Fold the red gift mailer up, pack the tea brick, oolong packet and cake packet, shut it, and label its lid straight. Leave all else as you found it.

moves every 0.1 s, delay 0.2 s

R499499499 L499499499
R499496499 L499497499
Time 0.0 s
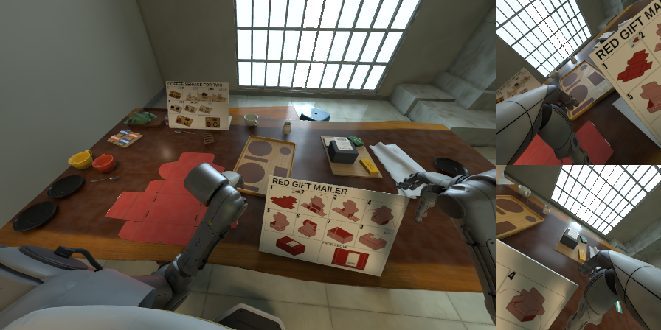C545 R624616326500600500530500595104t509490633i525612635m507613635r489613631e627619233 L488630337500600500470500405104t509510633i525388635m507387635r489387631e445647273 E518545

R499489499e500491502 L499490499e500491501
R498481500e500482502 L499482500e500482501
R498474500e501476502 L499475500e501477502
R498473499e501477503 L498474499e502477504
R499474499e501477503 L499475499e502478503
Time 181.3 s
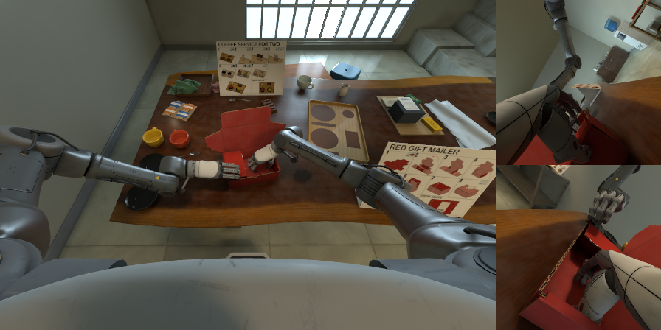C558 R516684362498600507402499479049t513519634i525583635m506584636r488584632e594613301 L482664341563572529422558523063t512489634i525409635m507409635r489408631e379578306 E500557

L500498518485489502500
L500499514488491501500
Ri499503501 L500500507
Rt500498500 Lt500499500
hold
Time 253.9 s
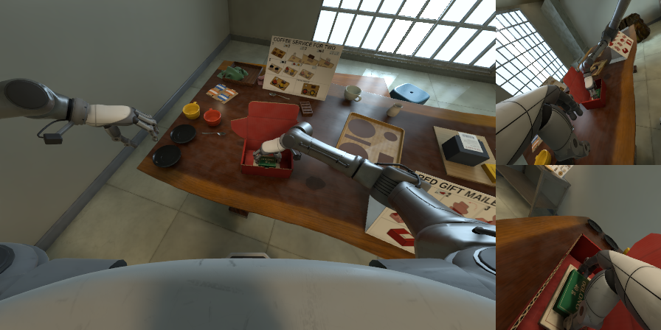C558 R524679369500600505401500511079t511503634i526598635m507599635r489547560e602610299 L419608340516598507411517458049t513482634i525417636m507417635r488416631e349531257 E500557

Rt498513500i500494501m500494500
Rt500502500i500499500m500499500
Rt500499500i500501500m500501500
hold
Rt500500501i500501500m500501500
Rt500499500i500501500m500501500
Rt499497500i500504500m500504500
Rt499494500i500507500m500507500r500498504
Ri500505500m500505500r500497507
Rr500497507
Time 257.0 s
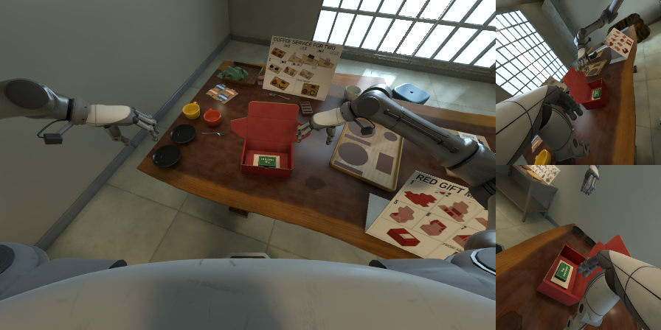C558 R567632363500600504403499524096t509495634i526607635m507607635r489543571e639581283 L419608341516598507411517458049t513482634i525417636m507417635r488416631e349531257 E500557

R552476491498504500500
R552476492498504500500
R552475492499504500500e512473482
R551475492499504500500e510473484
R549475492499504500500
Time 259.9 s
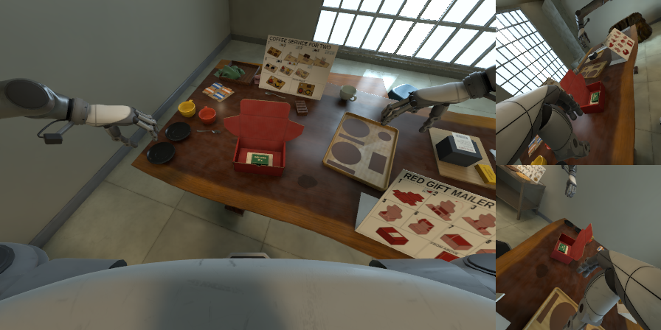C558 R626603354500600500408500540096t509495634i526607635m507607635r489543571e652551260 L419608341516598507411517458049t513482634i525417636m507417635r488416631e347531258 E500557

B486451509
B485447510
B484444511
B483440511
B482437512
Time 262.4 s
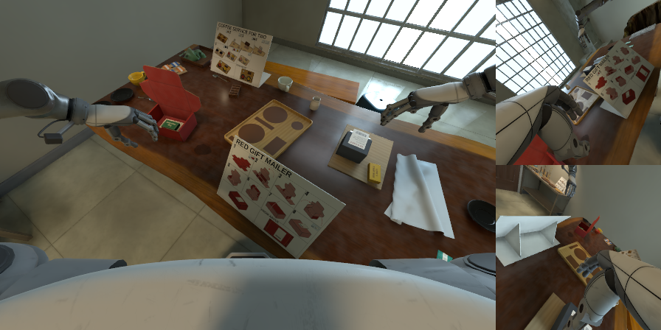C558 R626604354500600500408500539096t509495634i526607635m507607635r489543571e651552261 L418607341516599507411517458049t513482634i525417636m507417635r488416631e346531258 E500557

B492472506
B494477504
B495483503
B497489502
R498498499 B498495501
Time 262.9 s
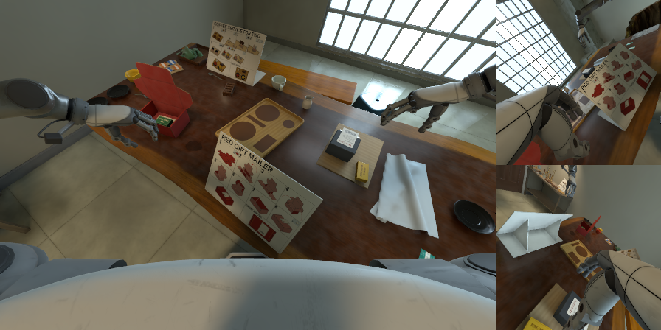C558 R626604354500600500408500540096t509495634i526607635m507607635r489543571e652552260 L418607341516599507411517458049t513482634i525417636m507417635r488416631e347531258 E500557

hold
hold
hold
hold
hold
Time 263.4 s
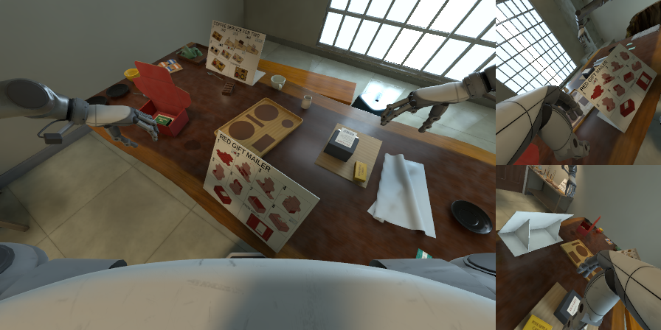C558 R626603354500600500408500539096t509495634i526607635m507607635r489543571e654552260 L419608341516598507411517458049t513482634i525417636m507417635r488416631e349531257 E500557

R504522500t500501500i500497500m500498500
R506544501t501504500i500494500m500494500
R507554501t501508500i500491500m500491500
R507553501t502510500i500495500m500495500
R507553501t501508500i500495500m500495500
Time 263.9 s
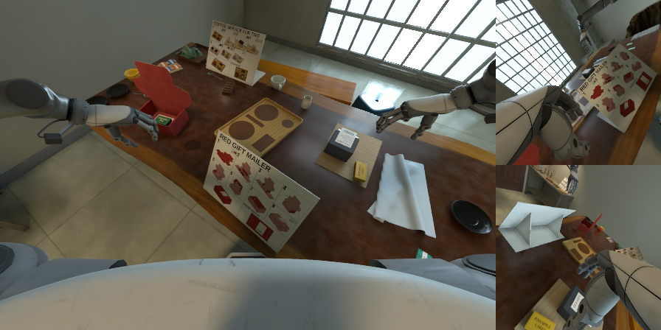C558 R628616355500600500408500540089t510497634i526602635m507603635r489543571e653557261 L419607341516599507411517458049t513482634i525417636m507417635r488416631e348531257 E500557

R507553501t500503500i500496500m500496500e492528510
R507553501500499499500t500499500i500499500m500499500
R507551502t500506500i499497500m500497500r500500499
R507552501t500499500i500499500m500499500r500500501
R507550500t500499500i500499500
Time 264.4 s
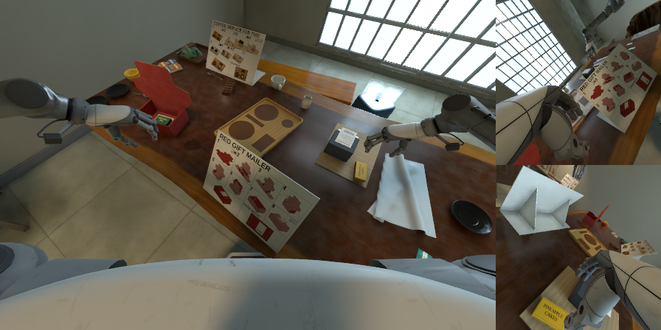C558 R632644356499600499408500539075t511505634i526596635m507597635r489543571e649572265 L419607341516599507411517458049t513482634i525417636m507417635r488416631e348531257 E500557

R504531500t500499500r500500501
hold
hold
hold
hold
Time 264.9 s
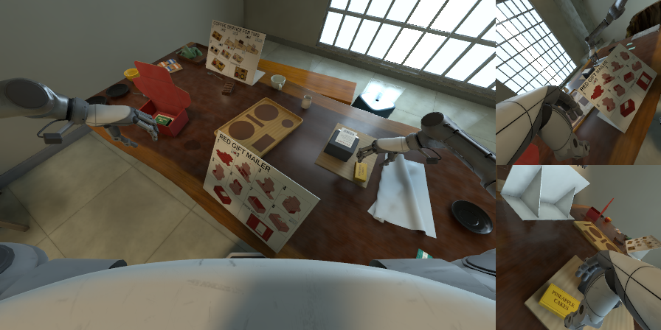C558 R634661356500600500408500539072t511507634i526594635m507595635r489543572e644584269 L419607341516599507411517458049t513482634i525417636m507417635r488416631e348531257 E500557

hold
hold
R500499500
hold
hold
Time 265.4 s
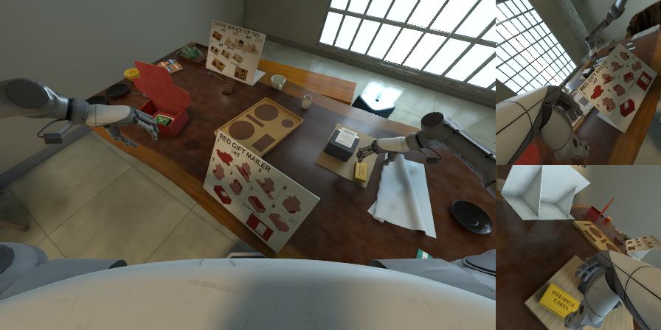C558 R634661357500600500408500539072t511507634i526594635m507595635r489543572e644584269 L419607341516599507411517458049t513482634i525417636m507417635r488416631e348531257 E500557

hold
R500515499
R501530499
R500538499
R500536499
R500528499
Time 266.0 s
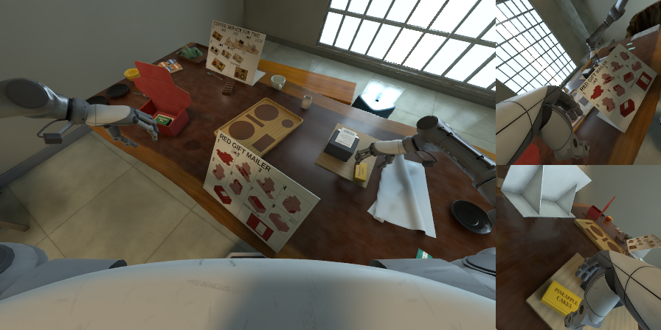C558 R635668357500600500408500539072t511507634i526594635m507595635r489543572e641588271 L419607341516599507411517458049t513482634i525417636m507417635r488416631e348531257 E500557

R500518499
R500509498
hold
hold
hold
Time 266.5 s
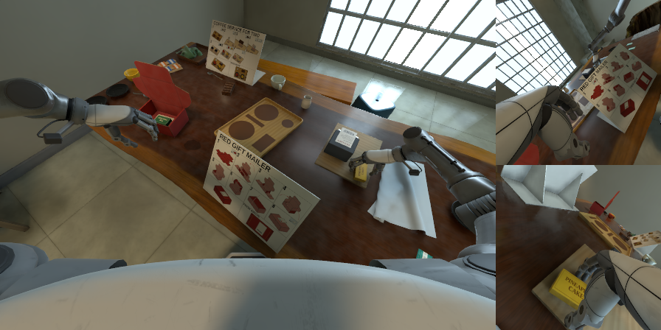C558 R635681357500600500408500539072t511507634i526594635m507595635r489543572e635595275 L419607341516599507411517458049t513482634i525417636m507417635r488416631e348531257 E500557

Rt500501500i500497500m500496500
Rt501505500i500493500m500493500
Rt501508500i500490500m500490500
Rt502510500i500489500m500489500
Rt502510500i500489500m500489500
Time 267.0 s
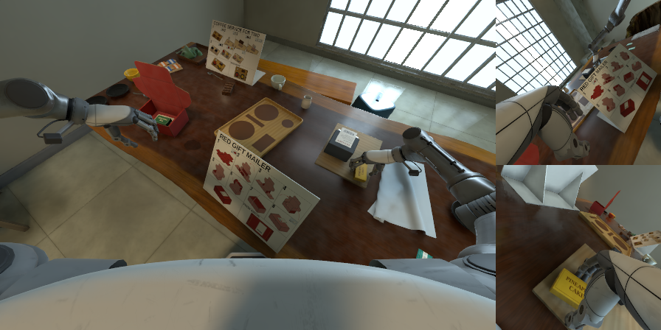C558 R635681357500600500408500539068t512508634i526592635m507592635r489543572e636595275 L419607341516599507411517458049t513482634i525417636m507417635r488416631e348531257 E500557

Rt502510500i500489500m500489500
Rt500501500
Rt500507499i499498499m500498499r500500498
Rt501517497i499495498m499495497r500500497
Rt502525495i499494498m499493497r500500497
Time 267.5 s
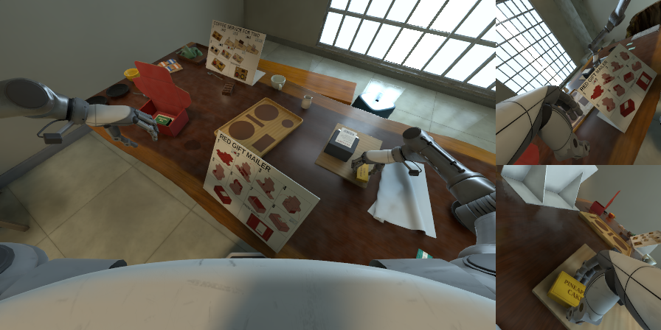C558 R635681357500600500408500539047t513515635i526578636m507578636r489543572e636595275 L419607341516599507411517458049t513482634i525417636m507417635r488416631e348531257 E500557

Rt502522496i499491498r500500497
Rt502523496i499488498m500488497r500500497
Rt501522496i499487498r500500497
Rt501522496r500500497
Rt501523496i499488498r500501497
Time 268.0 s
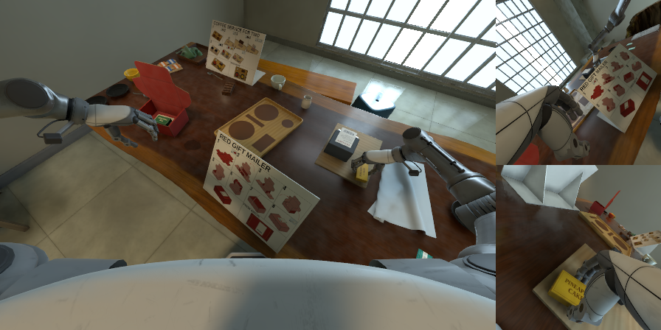C558 R635681357500600500408500539045t513519634i526579635m507580635r489543567e636595275 L419607341516599507411517458049t513482634i525417636m507417635r488416631e348531257 E500557

Rt502523496r500501497
Rt502523495r500501497
Rt502523495
R499493499t502523495r500501498
R499483499t502523496e507490498
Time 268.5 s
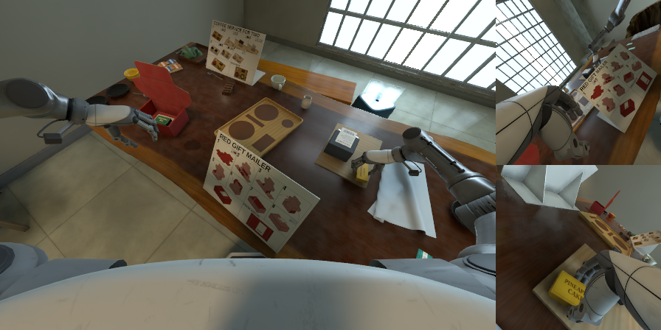C558 R635681357500600500408500539045t513518634i526579636m507579635r489545562e636595275 L419607341516599507411517458049t513482634i525417636m507417635r488416631e348531257 E500557

R499469499t501523496r500502499e513482494
R499455499t502523496
R492450499500502501500t502523495
R481451499500506501500t502523495
R469457499500510500500t502523495
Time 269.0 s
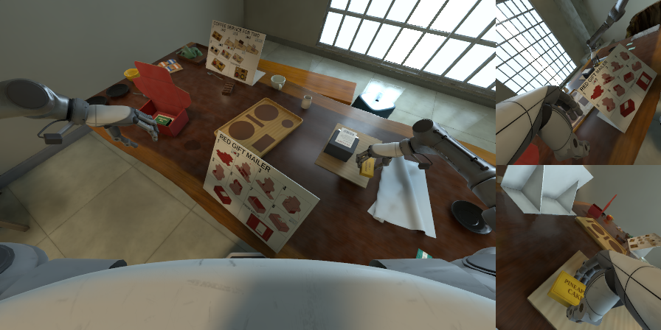C558 R634667357501600500408501539045t513518634i526579636m507579635r489547560e641588271 L419608341516599507411517458049t513482634i525417636m507417635r488416631e348531257 E500557

R458464499500511500500t502523496
R451469499500512501500t502523496e509482490
R450471499500512501500t502523496
R450472499501513501500t502523495
R450473499501514501500t502523495
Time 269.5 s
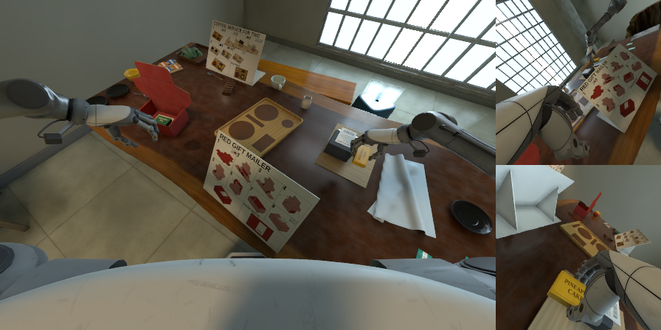C558 R615647357501600499417501556045t513518634i526579636m507579635r489547560e649576262 L419607341516599507411517458049t513482634i525417636m507417635r488416631e348531257 E500557

R450473499501514501500t502523495
R449474499500513501500t502523496
R449475499500513501500t502523496
R449476499501514501500t502523496
R448477499501514501500t502523495
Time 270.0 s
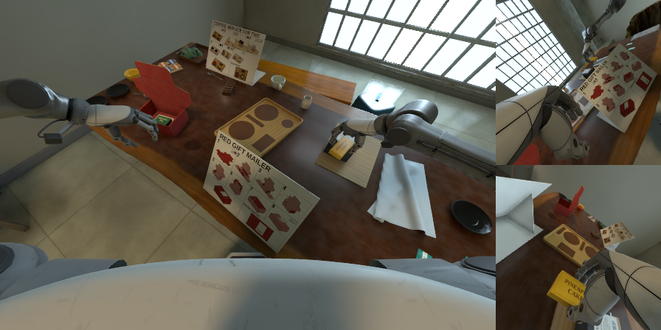C558 R588633357501600500433501574045t513518634i526579636m507579635r489547560e649574263 L419607341516599507411517458049t513482634i525417636m507417635r488416631e348531257 E500557

R448477499500514501500t502523495
R448478499500513501500t502523495
R448478499500513500500t502523496
R448477499500514500500t502523496
R448477499500514500500t502523496
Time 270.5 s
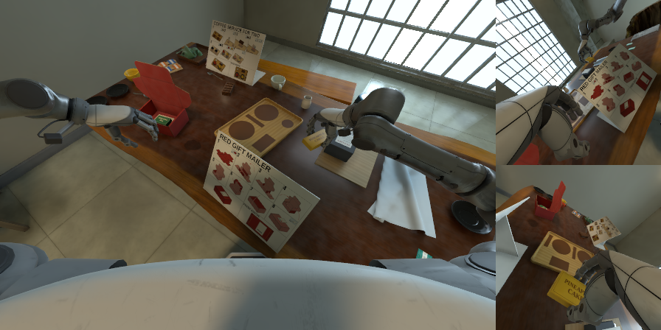C558 R560621357500600500454500589045t513518634i526579636m507579635r489547560e640587275 L419608341516599507411517458049t513482634i525417636m507417635r488416631e348531257 E500557

R448477499500513500500t502523495
R448477499500513500500t502523495
R449476498500513500500t502523495
R451477498500513500500t502523496
R451477498500513500500t502523496e449481545
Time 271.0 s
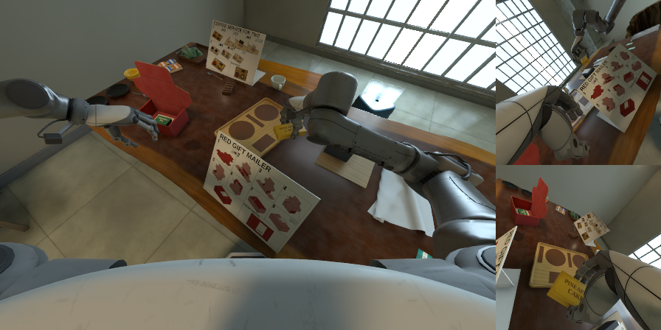C558 R532609356499600500479500598045t513518634i526579636m507579635r489547560e617595300 L419608341516599507411517458049t513482634i525417636m507417635r488416631e349531257 E500557

R452477499499513499500t502523496e456459547
R464481499500510499500t502523496e468462535
R484490499t502523495e485482515
Rt502523495e498495503
Rt502523495
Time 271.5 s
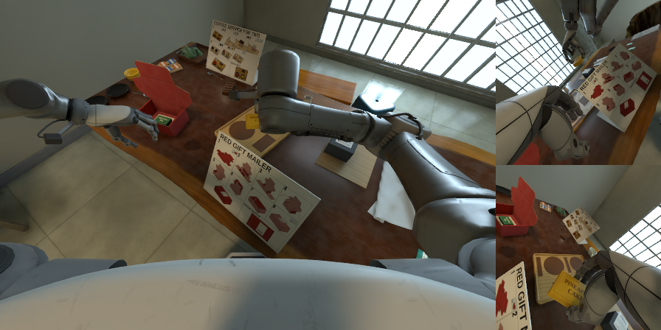C558 R511599356501600500500500600045t513518634i526579636m507579635r489547560e593584322 L419608340516598507411517458049t513482634i525417636m507417635r488416631e349531257 E500557

Rt502523496
Rt502523496
Rt502523496
Rt502523495 B501503499
Rt502523495 B502507498
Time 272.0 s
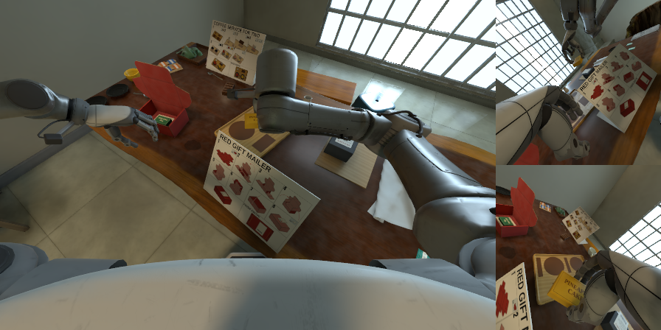C558 R510599356500600500500500600045t513518634i526579636m507579635r489547560e592583323 L419608340516598507411517458049t513482634i525417636m507417635r488416631e349531257 E500557

Rt502523495 B504513496
Rt502523496 B505518495
Rt502523496 B507523494
Rt502523496 B508528492
Rt502523495 B510534491
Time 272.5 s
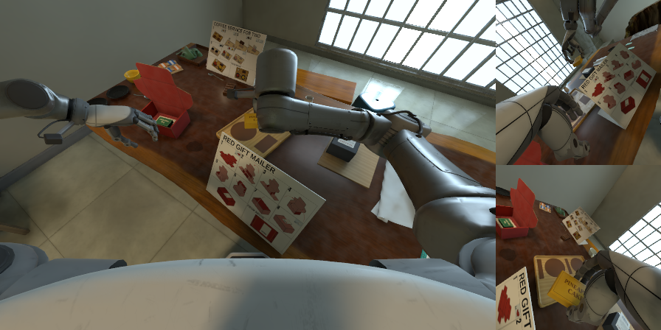C558 R509599356500600500500500600045t513518634i526579636m507579635r489547560e592583323 L419608341516599507411517458049t513482634i525417636m507417635r488416631e349531256 E500557

Rt502523495 B511538490
Rt502523495 B512543488
Rt502523496 B513547487
Rt502523496 B515551486
Rt502523496 B517554485
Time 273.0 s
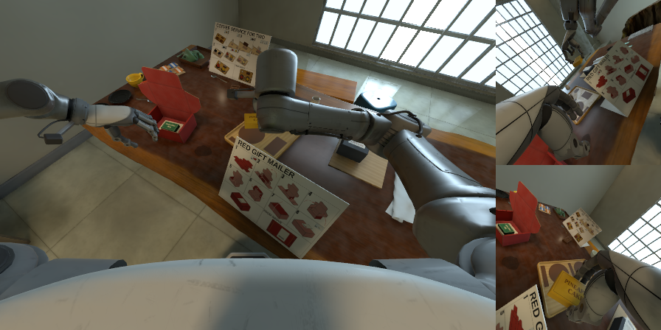C558 R510599356500600500500500600045t513518634i526579636m507579635r489547560e593583323 L419608341516599507411517458049t513482634i525417636m507417635r488416631e351531255 E500557

Rt502523495 B517557484
Rt502523495 B518560483
Rt502523495 B519562482
Rt502523496 B519564482
Rt502523496 B520567482
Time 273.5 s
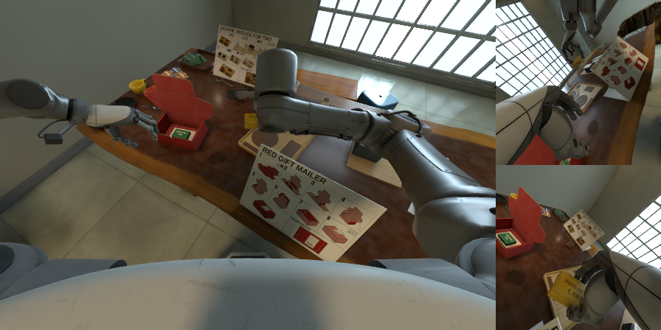C558 R510599356500600500500500600045t513518634i526579636m507579635r489547560e594583323 L419608341516598507411517458049t513482634i525417636m507417635r488416631e352531255 E500557

Rt502523496 B520568481
Rt502523495 B521568481
Rt502523495 B521569481
Rt502523495 B521569481
Rt502523496 B520569481
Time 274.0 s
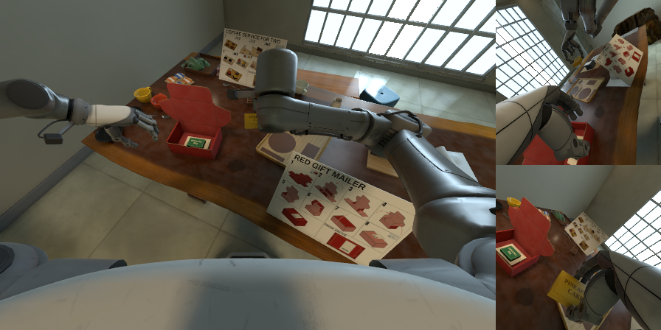C558 R510599356500600500500500600045t513518634i526579636m507579635r489547560e595583323 L419608341516598507411517458049t513482634i525417636m507417635r488416631e353531255 E500557

Rt502523496 B520567482
Rt502523496 B520566482
Rt502523495 B519564482
Rt502523495 B519562482
Rt502523495 B518560483
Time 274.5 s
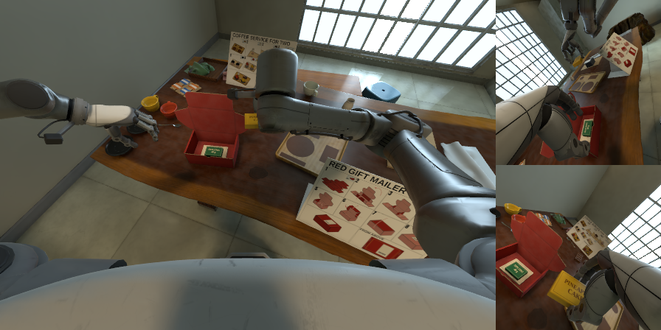C558 R510599356500600500500500600045t513518634i526579636m507579635r489547560e595583323 L419608341516598507411517458049t513482634i525417636m507417635r488416631e353531255 E500557

Rt502523496 B517556485
Rt502523496 B516553485
Rt502523496 B515550486
Rt502523495 B513546487
Rt502523495 B512541489
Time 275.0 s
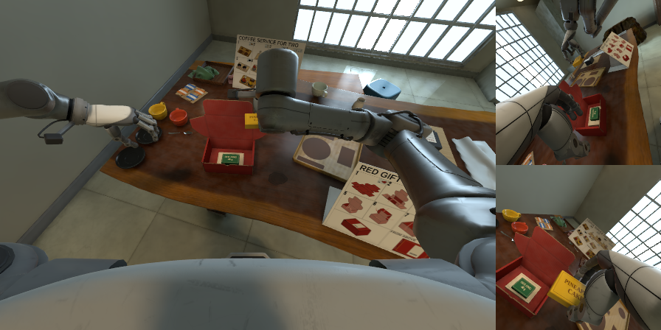C558 R510599356500600500500500600045t513518634i526579636m507579635r489547560e595583323 L419608340516598507411517458049t513482634i525417636m507417635r488416631e352531255 E500557

Rt502523495 B511537490
Rt502523496 B509532491
Rt502523496 B508528492
Rt502523496 B506522494
Rt502523495 B505517495
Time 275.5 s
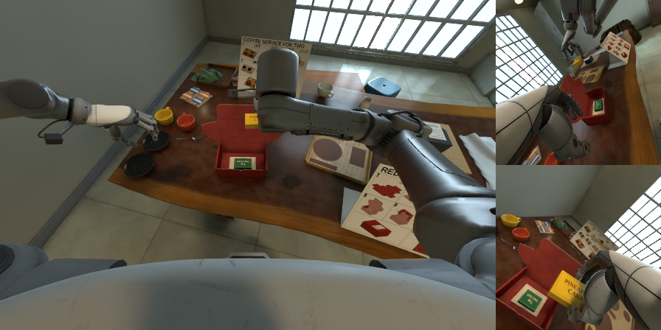C558 R510599356500600500500500600045t513518634i526579636m507579635r489547560e593583323 L419608340516598507411517458049t513482634i525417636m507417635r488416631e350531256 E500557

Rt502523495 B503512497
Rt502523495 B502507498
Rt502523496
Rt502523496
Rt502523496
